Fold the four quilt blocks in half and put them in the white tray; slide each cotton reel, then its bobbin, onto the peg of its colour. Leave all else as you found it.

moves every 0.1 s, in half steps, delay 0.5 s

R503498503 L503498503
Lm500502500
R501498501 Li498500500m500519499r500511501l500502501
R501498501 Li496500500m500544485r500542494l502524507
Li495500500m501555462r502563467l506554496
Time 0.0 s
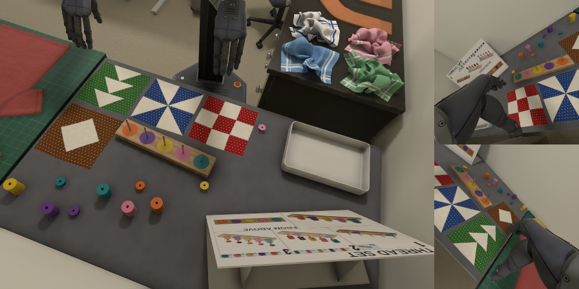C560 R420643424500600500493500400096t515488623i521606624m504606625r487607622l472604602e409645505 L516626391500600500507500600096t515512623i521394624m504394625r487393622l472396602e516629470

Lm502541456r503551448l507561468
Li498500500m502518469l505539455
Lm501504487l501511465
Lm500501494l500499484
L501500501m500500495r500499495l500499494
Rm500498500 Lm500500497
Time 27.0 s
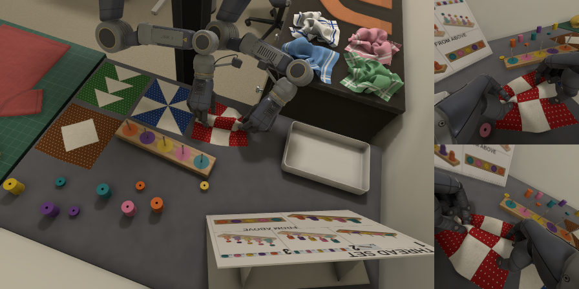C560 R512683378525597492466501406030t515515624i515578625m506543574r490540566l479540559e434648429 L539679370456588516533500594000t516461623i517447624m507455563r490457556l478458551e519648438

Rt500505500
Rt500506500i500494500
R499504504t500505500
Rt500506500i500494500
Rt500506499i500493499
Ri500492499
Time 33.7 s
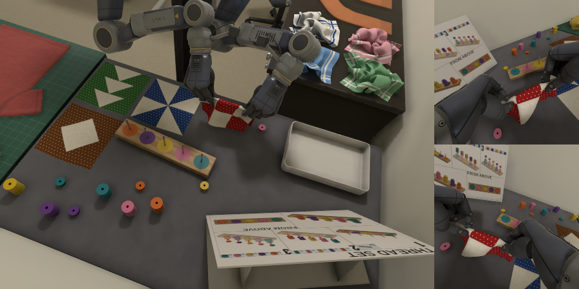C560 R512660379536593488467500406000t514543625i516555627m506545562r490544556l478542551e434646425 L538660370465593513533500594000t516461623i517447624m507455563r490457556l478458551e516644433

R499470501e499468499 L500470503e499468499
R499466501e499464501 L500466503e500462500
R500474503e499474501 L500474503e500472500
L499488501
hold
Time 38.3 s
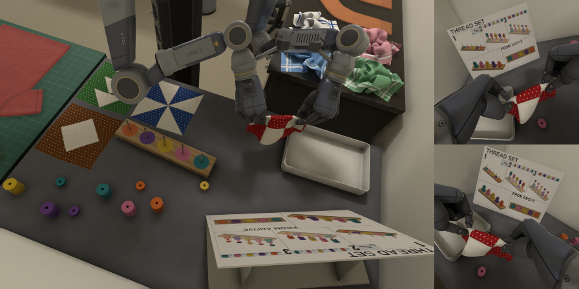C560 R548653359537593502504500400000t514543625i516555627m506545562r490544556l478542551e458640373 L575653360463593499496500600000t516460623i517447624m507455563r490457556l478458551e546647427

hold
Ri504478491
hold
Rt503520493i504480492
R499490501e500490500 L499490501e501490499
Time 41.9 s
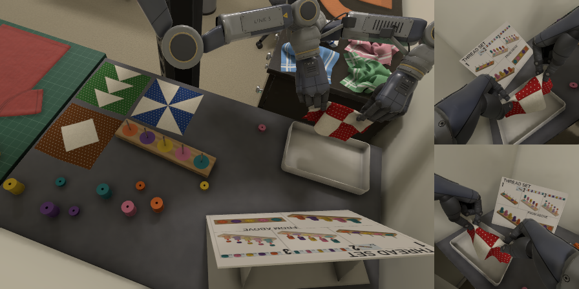C560 R587639364543589488494489401000t515542626i520554626m506545563r490544556l478542551e491608374 L614639356481598498544511589000t516460623i517447624m507455563r490457556l478458551e575616413

R524522535518494498500t503528488i503473487 L526520539513502490500
R513514524514496497500t505526490i505474489 L514514528510500493500
R504506513t504520493i503480492m500500499r499500499 L504506516506500494500
hold
hold
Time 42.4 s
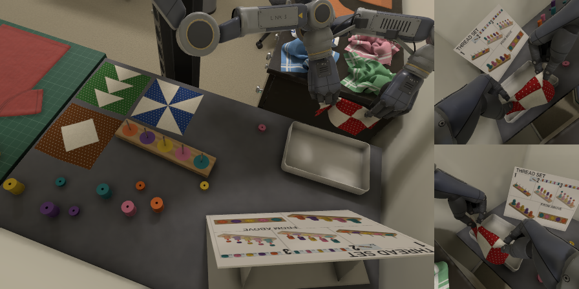C560 R599645374545589501498502400000t513542625i517554626m506545563r490544556l478542551e499604381 L625645365493599508547497588000t516460623i517447624m507455563r490457556l478458551e582615419

hold
hold
hold
R496496501
R494496500 L494498500
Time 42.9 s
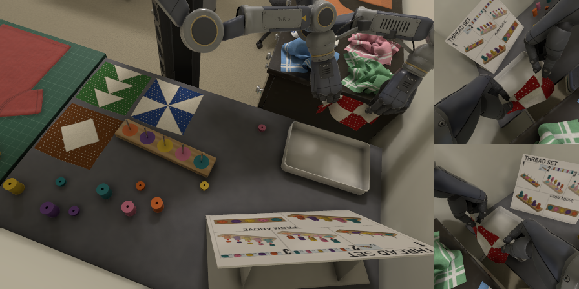C560 R602648378546588509501510401000t513543625i520553626m506545562r490544556l478542551e501603384 L629647370498599513547489588000t516460623i517447624m507455563r490457556l478458551e583616421

hold
R497498500
hold
L499498501
hold
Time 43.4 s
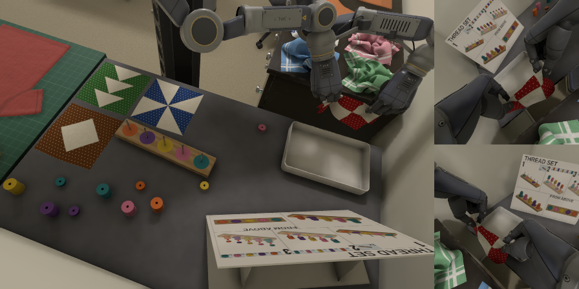C560 R602647378546588509501510401000t513543625i520553626m506545562r489544555l478542551e501603383 L629647370498599513547489588000t516460623i517447624m507455563r490457556l478458551e583616421

hold
R496508501e501506496 L496506501e504506499
R496524501e501522496 L496524501e504522499
R497540500e503536500 L499540501e503536497
R497548500e501542501 L499548501e501540499
R499548501e500542503 L497546500500500500500e503540500
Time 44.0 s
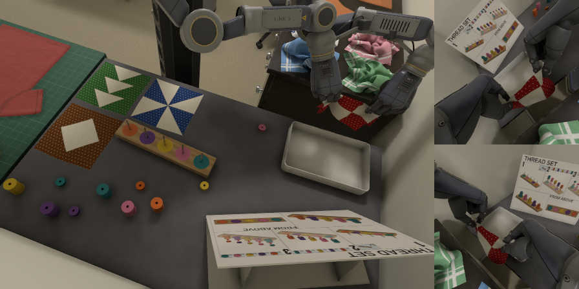C560 R602647378546588509501510401000t513543625i520553626m506545562r489544555l478542551e501603383 L629648370498599513547489588000t516460623i517447624m507455563r490457556l478458551e583616421

R499542501e501540501 L496542501e503538500
R497538503e501540501 L497538503e503538497
R496528501e501538499 L497530503e504536496
R496514501e503526497 L497514500e506524497
hold
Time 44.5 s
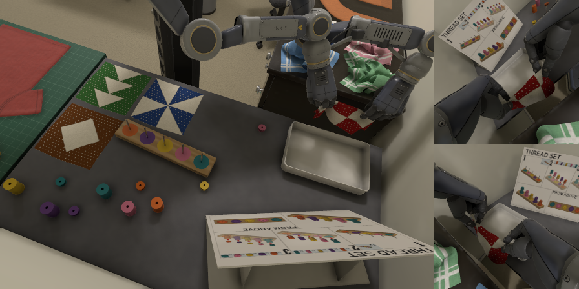C560 R602656378546588509501510401000t513543625i520553626m506545562r489544555l478542551e501610383 L629656370498599513547489588000t516460623i517447624m507455563r490457556l478458551e583623421

hold
hold
hold
R496500493 L494500494
R493502484 L491500486
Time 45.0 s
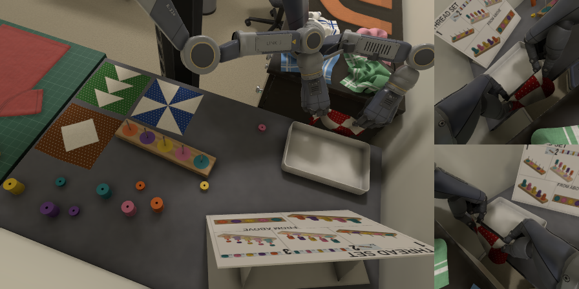C560 R602665378546588509501510401000t513543625i520553626m506545562r489544555l478542551e501620383 L628665370497599513547489588000t516460623i517447624m507455563r490457556l478458551e583633421

R490504476 L489502477
R487504470500498500500 L486504472
R487504468 L484504470
R487506468 L486504469
R487506470 L487504470
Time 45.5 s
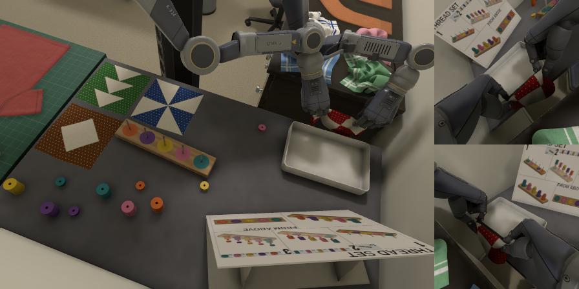C560 R602665378546588509501510401000t513543625i520553626m506545562r489544555l478542551e501620383 L628665369497599513547489588000t516460623i517447624m507455563r490457556l478458551e583633421

R486506469 L486506472
R486506469 L486506469
R486508469 L486506469
R487510470 L487508470
R487510473 L487510473
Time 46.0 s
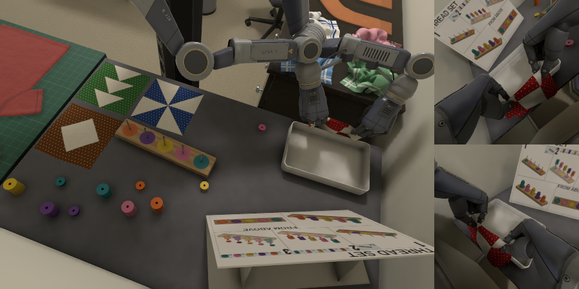C560 R599667369546588510502510401000t513543625i520553626m506545562r489544555l478542551e497623379 L625666361497599514547489587000t516460623i517447624m507455563r490457556l478458551e582632417

R489506477 L490508479
R493504484 L491504486
R494502494 L493500493
R496500499
hold
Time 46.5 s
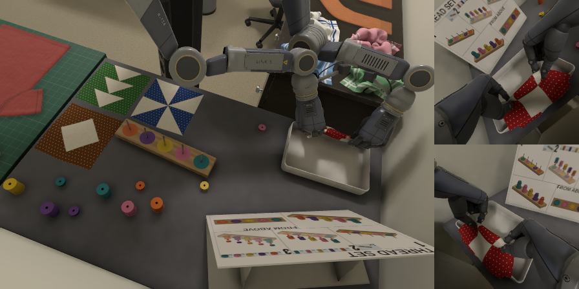C560 R596669361546588510502510401000t513543625i520553626m506545562r489544555l478542551e494624376 L622669353497599514547489587000t516460623i517447624m507455563r490457556l478458551e582631415

hold
hold
hold
hold
R496500496 L496502496
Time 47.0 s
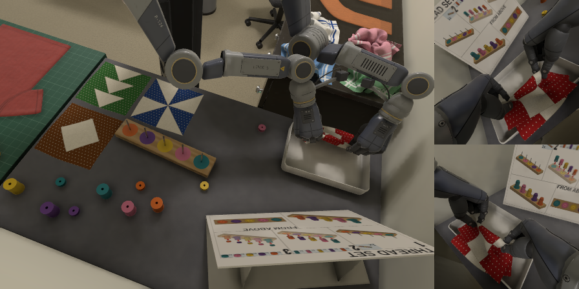C560 R595670357546588510502510401000t513543625i520553626m506545562r489544555l478542551e492625375 L621670349497599513547489587000t516460623i517447624m507455563r490457556l478458551e581630413

R493504490 L493504490
R490508484 L491506483
R489510480 L489510480
R489512477 L490512479
R490514479 L490512479
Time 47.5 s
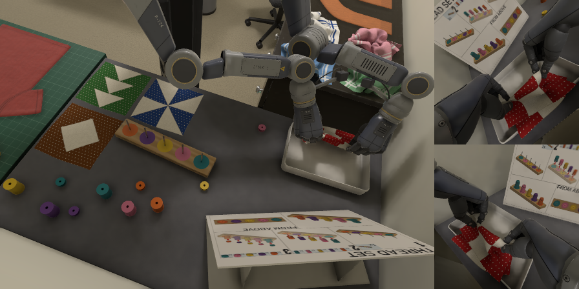C560 R595670357546588510502510401000t513543625i520553626m506545562r489544555l478542551e492625375 L621670349497599513547489588000t516460623i517447624m507455563r490457556l478458551e581630413

R490512479 L490512479
R490512479 L489512480
R491512480 L490512482
R489514480 L490512482
R489516480 L490514482
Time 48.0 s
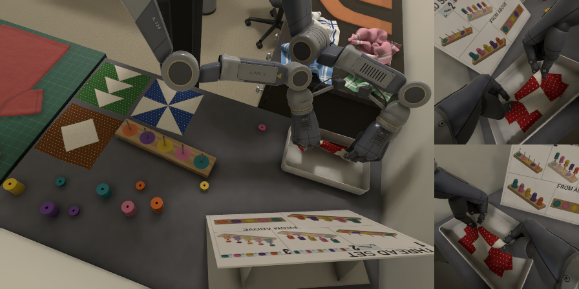C560 R593673352546588510502510401000t513543625i520553626m506545562r489544555l478542551e490625374 L619673344497599514547489587000t516460623i517447624m507455563r490457556l478458551e581629411

R490514482 L490514482
R493510487 L491510486
R494508492 L493506490
R496504496 L496502496
hold
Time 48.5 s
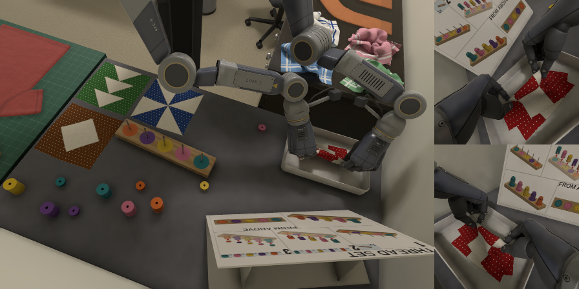C560 R591677346546588510502510401000t513543625i520553626m506545562r489544555l478542551e488626373 L617677338497599514547489587000t516460623i517447624m507455563r490457556l478458551e581626408

hold
hold
Lt503475488i505524488m500500501
Lt501488495i502511495m500502503r500501502l500500502
Lt500504500i499495500m500502507r500502507l501503505
